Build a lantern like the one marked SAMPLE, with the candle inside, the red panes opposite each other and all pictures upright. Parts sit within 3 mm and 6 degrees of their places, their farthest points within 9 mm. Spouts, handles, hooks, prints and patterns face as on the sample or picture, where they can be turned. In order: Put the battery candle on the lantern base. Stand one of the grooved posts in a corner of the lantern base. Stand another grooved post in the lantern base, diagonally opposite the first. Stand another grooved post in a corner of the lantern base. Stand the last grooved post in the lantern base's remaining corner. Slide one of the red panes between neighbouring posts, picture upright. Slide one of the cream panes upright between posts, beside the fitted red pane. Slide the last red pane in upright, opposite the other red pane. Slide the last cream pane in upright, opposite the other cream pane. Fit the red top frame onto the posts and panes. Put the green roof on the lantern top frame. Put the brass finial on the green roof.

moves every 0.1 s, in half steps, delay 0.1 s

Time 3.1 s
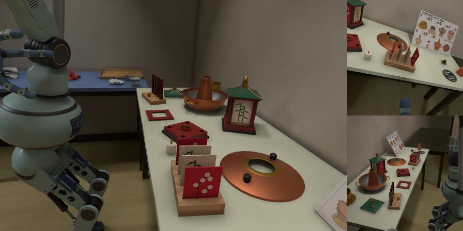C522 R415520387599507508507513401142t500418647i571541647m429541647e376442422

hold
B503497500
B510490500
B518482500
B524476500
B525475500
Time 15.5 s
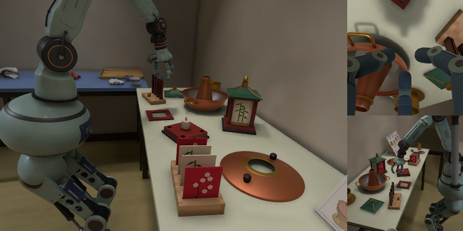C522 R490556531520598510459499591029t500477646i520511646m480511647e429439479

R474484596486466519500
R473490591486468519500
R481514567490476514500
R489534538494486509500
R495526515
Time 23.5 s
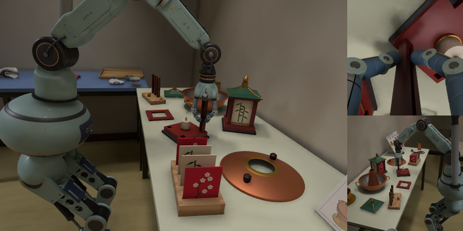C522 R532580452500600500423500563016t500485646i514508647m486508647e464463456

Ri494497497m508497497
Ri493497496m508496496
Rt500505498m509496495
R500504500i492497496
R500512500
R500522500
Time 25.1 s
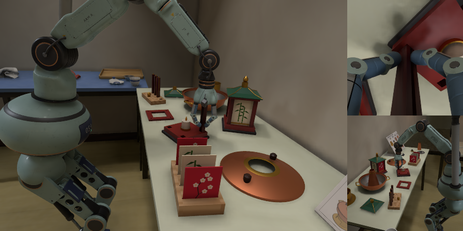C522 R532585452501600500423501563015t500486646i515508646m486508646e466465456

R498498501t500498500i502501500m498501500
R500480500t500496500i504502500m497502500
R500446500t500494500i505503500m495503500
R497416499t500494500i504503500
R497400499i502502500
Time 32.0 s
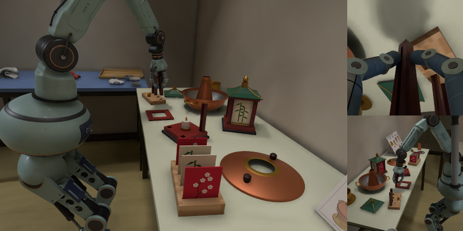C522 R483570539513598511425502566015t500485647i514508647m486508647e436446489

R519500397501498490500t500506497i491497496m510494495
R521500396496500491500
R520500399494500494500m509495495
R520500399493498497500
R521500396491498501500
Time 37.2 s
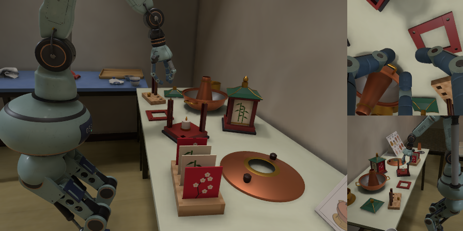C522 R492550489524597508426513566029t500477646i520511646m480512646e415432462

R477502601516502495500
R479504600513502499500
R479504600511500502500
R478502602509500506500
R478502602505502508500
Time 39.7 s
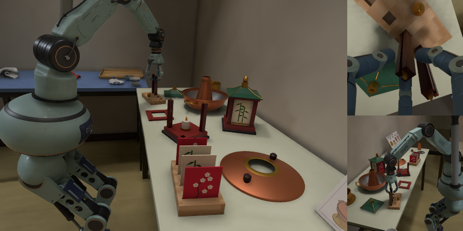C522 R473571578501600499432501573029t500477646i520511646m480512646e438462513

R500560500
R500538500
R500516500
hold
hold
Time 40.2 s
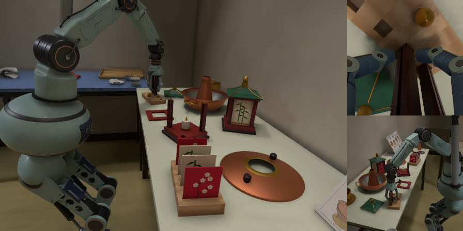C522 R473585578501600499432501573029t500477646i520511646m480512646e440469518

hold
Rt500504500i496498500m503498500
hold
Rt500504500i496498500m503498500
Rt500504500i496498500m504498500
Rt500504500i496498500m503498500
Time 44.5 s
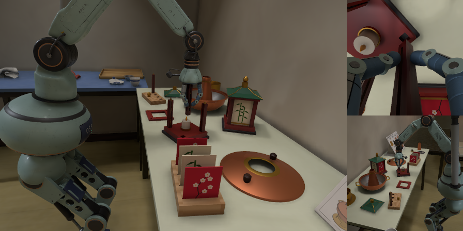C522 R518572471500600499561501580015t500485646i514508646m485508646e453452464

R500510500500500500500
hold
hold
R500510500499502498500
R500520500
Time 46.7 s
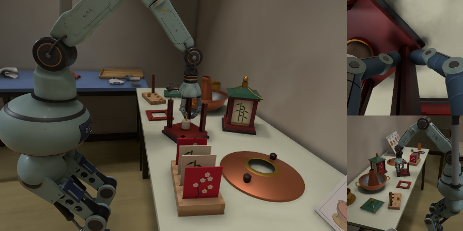C522 R518585471501600499562500578015t500485646i514507646m486508646e460458465

R497498499t500498500i502501500m498501500
R499480498t500496500i504502500m497502500
R500446500t500495500m497502499
R498416501
R498400501t500497500i502502500m498501500
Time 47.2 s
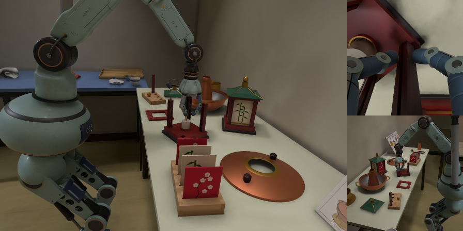C522 R518579471500600499562501578022t500481646i518509646m483510646e456455464

R498398504
R487414528503502493500t500498501
R474440555503504486500i501501500m499501501
R465466578504504481500
R459488591509506480500
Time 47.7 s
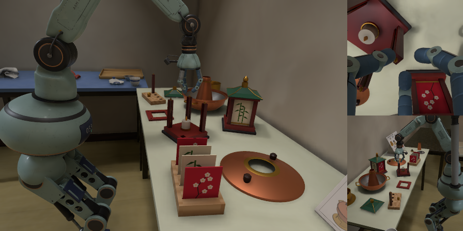C522 R516556475504600500563497578028t500478646i519511646m481511646e441443465

R457498595511506481500
R458500597514506481500
R457500595515506486500
R457498595514504489500
R458498597515504493500
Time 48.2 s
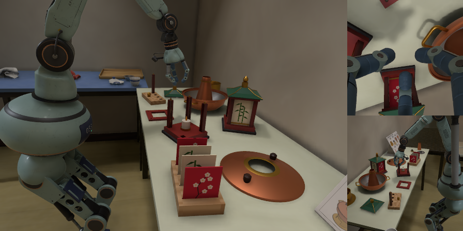C522 R504553503524597509565477572029t500477647i520511646m480512647e428437469

R458498597515504497500
R459500595514504500500
R459498595511504502500
R459498595509504506500
R458498597507506510500
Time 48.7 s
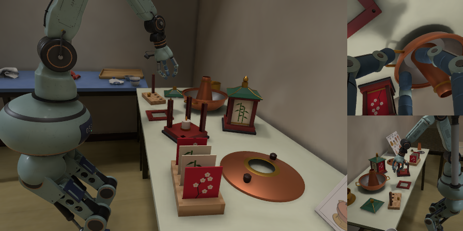C522 R493552530528594518567467566029t500477647i520511646m480512647e426437474

R460498597503506512500
R460498597500504514500
R459498598496504517500
R459498598493504519500
R460498600490506518500
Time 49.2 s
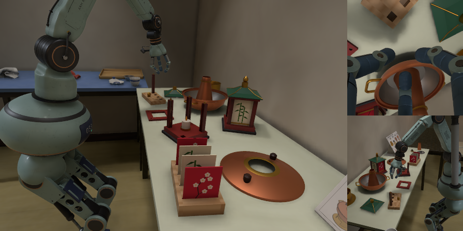C522 R481552557518597517574475562029t500477647i520511646m480512647e429441487

R461500599486506516500
R460502597484506515500
R461506594484506515500
R473524565488504510500
R485538536493502504500
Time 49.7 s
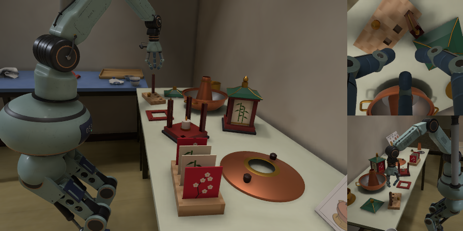C522 R470552584503600503580496559029t500477647i520511646m480512647e432455510

R495526515
R500510504501500502500
hold
hold
R499518498
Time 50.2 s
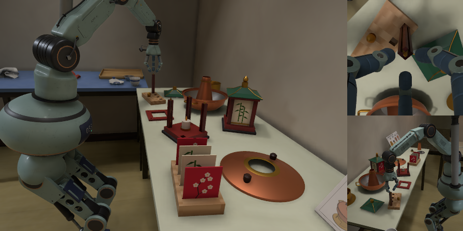C522 R468558588501600499581500559029t500477647i520511646m480512647e433461516

R497542499498502501500
R500568500
R503584501
R502588499
R500580500
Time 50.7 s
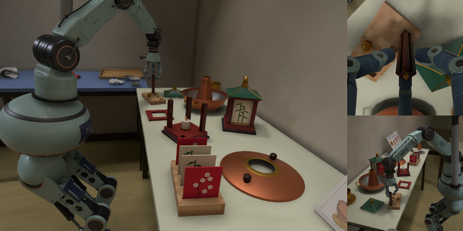C522 R468571588500600498582501558029t500477647i520511646m480512647e435467520

R500560500
R500538500
R499518498
hold
hold
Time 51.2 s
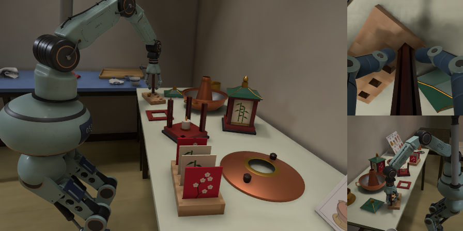C522 R468585588500600499581501558029t500477647i520511646m480512647e438473523

hold
Rt500505500i496498500m505497500
hold
Rt500506500i496498500m505497500
Rt500506500i496498500m505497500
Rt500505500i496498500m505497500
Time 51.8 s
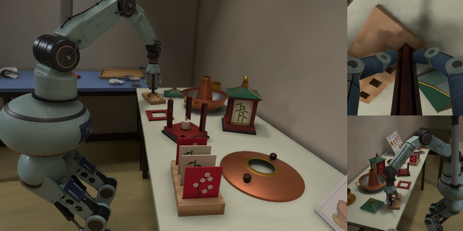C522 R468585588500600499581501558020t500482647i517509646m485509647e438473523

Rt500506500i500501500m501499499
Rt500503498i496498498m505497497
Rt500506496i491495495m509494494
Rt500502498i493495497m507497497
Ri493497497
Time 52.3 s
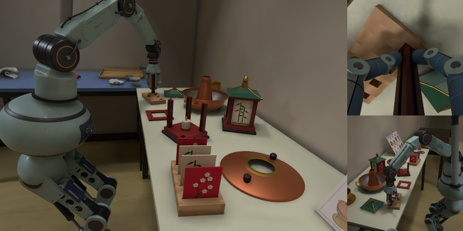C522 R468585588500600499581501558014t500487646i516509647m487507646e438473523

Rm506500498
hold
hold
R500476500
R501448497
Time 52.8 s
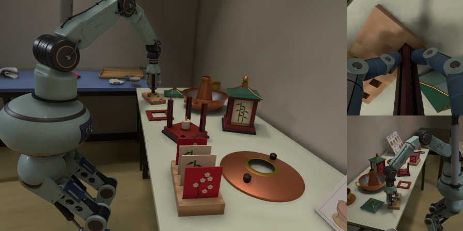C522 R468585588500600499581501558014t500487646i516508646m487507646e438473523

R504428483503504498500
R510424465507510496500m506500498
R518442436510516493500
R525466410513522491500
R527480399515524490500
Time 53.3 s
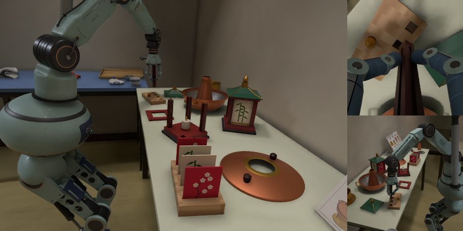C522 R470569580504600504585495552014t500487646i516508646m487507646e435459512

R529482401515524490500i492497497
R529482401515524490500
R527482402512524490500t500501499i492497496
R527482402509524492500
R530482402509524492500
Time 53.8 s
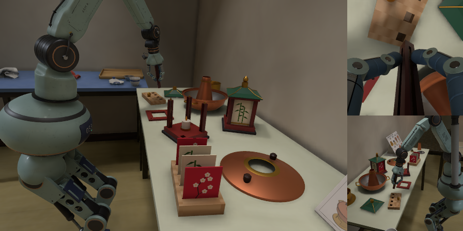C522 R478563553516597517594480529014t500487646i516508647m487508647e431443490

R530482402507524493500
R528480403505524492500
R528480403503524493500t500502499i491497496m507499497
R530482402502524496500t500503499i490497496m508498497
R530482402499524498500
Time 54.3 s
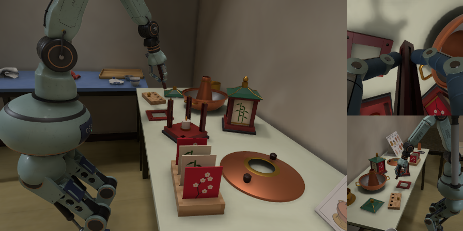C522 R486558526526595519596472506014t500487646i516508646m487508647e425436473

R530480402497526499500
R528482403498526501500m509498496
R528482403498524504500
R530480402494524506500
R531480404495524508500i490498496
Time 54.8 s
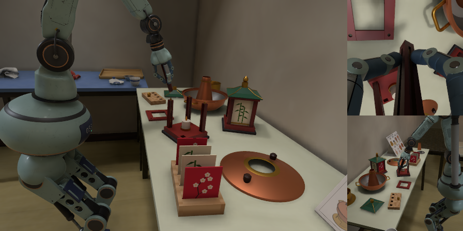C522 R494553498529595512595473483013t500487646i515508646m487508647e418433464

R532480403495526510500
R532480403493524512500m509499496
R531482404494524513500
R531482404496524517500t500502499
R532484403498524518500
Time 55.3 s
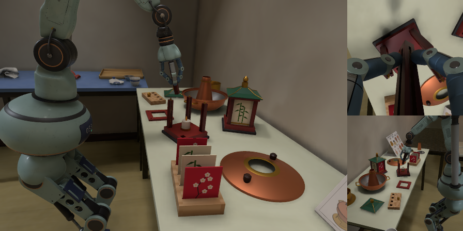C522 R502548471521598503591481462013t500487646i515508646m487508646e420433461

R532488403498524518500
R532506406498524518500
R531528411499522517500i490498495
R525558429500518514500
R516582451499512510500
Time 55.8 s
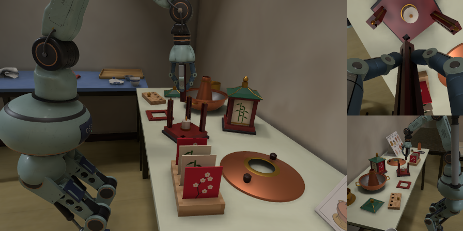C522 R509547447506600500583495444013t500487646i515508646m487508646e434439455

R510598475499508506500
R505598492t501501500
R499582498
R500562500
R500532500
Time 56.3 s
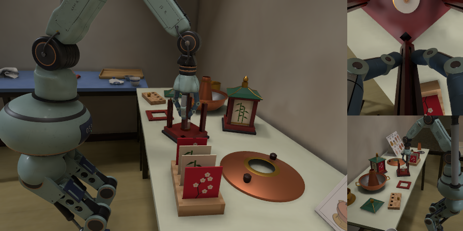C522 R512572438499600500578501437014t500487646i515508646m487508646e450450451

R498510501i491498496m507498497
Rt500500499i493499498m506499498
hold
R501500502500502500500i492498497
R500500500500512500500i491497496
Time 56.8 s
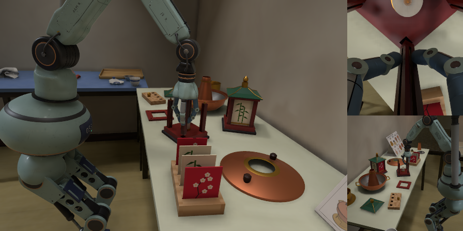C522 R511576438499600499578500437014t500487646i516509647m487508647e452451451

R498500501500526500500t500501500
R497500502500532500500
R497498502500528500500
R498498501502518499500
R500500500
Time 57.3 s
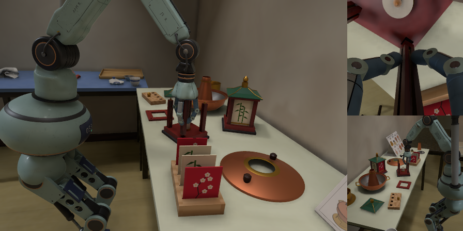C522 R511576439499600499563500422014t500487646i515508646m487508647e452451451

R500500500500500500500
hold
R500502500
R502510499
R502518499
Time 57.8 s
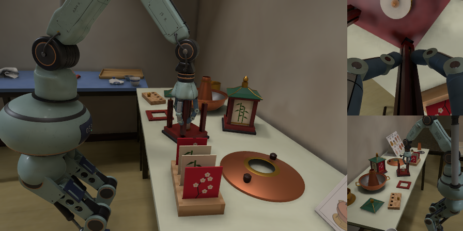C522 R511577439499600500561500421014t500487646i515508646m487508647e452451451

R502520499
R500518500
R500510500
Rm507498497
Rm508498497
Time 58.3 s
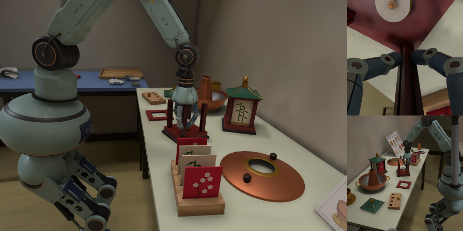C522 R511581438499600500561500421014t500487646i515508646m487508647e454453450

Rt500502499i490497495m509498496
R500504500
R500512500i490498496
R500520500
R500526500
R500528500
R500528500
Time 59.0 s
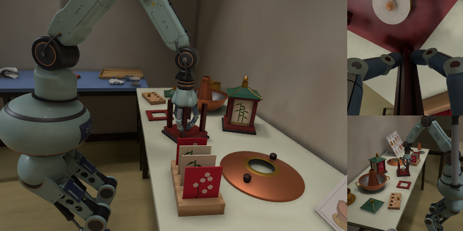C522 R511584438499600500561500421013t500487645i515508646m487507646e456455450

R498530501t500504498i493497497m508496496
R498530501
R498530501
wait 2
R498520501t500502500i496499499m504498499
R498510501t500499500i499500500m501500500
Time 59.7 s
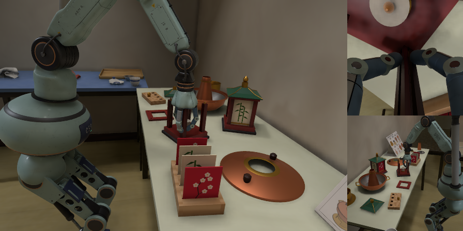C522 R511585438500600500561500421013t500487645i515507646m487506646e457455450

R498496501t500498500i502501500m498501500
R498480501t500496500i504502500m497502500
R500448500t500496500m496502500
R500418500m497502500
R498404501t500496500i500501500m498502500
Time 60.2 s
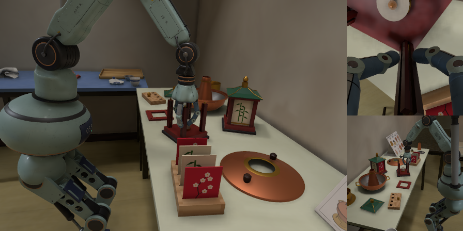C522 R511576439499600500561500421021t500483646i518509646m483508647e453452450

R499400498500502500500t500496501m499502500
R501406483498506494500i500501501m499502500
R503418465499510487500
R506450436499520479500t500499500
R510482412498528475500i500501500
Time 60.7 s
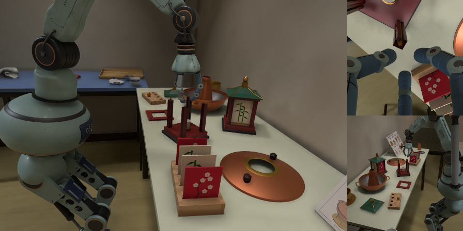C522 R512553435505600499557496418026t500479647i519510647m481510647e439441452

R512502401499530479500
R514506400500530488500
R517506401504530502500
R517510401508530516500
R517524405511528524500
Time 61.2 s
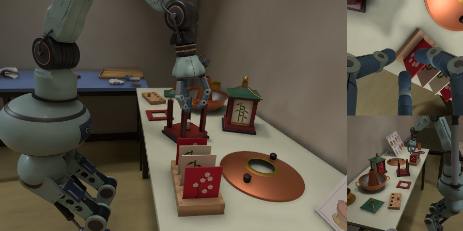C522 R516552406515599497529493405027t500478646i519511647m481511647e439443444

R515538416512524526500
R511548447509516518500
R504550476504508509500
R500532493
hold
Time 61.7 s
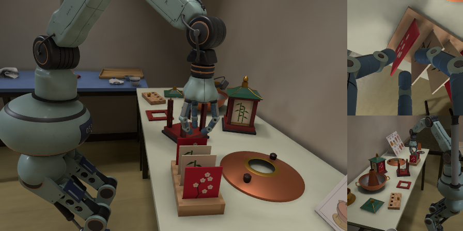C522 R518563391498600504513504401027t500478646i519511647m481511647e454458429

hold
hold
R500526500503498501500t500501500i497498499m503499499
R501554497506498501500t500505498i493496497m507496497
R501580497t500501499i498499499m502499499
R502592499t500504499i496497498m504497498
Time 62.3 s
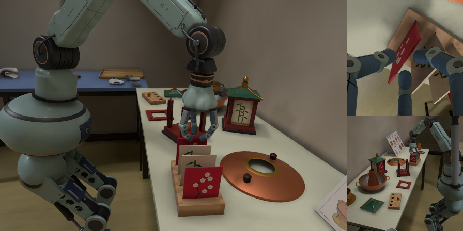C522 R518569391498600506514506401022t500480646i516510646m483510646e456462427

R500584500t500499501i501500501m499501501
R500558500t500502500i497498499m503498499
R498530501t500503499i495497499m505498499
Rt500500501i500500501m499500500
Rt500503499i497499499m502499499
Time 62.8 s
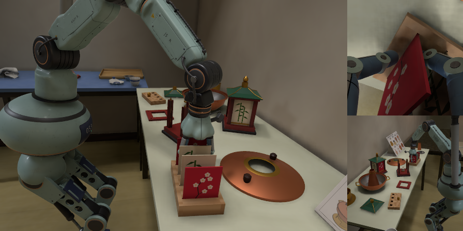C522 R518587390498600506514506401014t500483645i513507645m487507644e462471424

Rt500498501i504503502m496502502
Rm497502502
Rt500502501i499499502m500500502
Rt500503501m502499501
Rt500504500m503498500
